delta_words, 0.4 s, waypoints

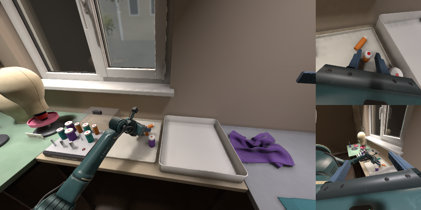R 251 63 143, -87 7 49, 48 -17 86, 110. L -70 432 474, 47 64 61, 79 0 -61, 39. Base. Camera 493, 0 50 87, 100 0 0

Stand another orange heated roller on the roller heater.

L right 1 down 5 away 2 tipaway 0 B500500500
